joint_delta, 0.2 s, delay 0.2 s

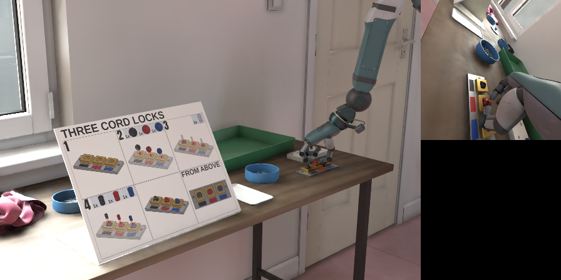R joints -2 44 126 -28 -10, 541 25 19, 4 -11 -99, 98 17 2, 8, tips 18 30 107, 18 64 108, 6 43 74. Torso joints 605. Base. Camera 551 1752 563, 18 -95 -27, -98 -18 0

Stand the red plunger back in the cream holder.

R495511499468394499t500500500i500500500m500500500 B500500500
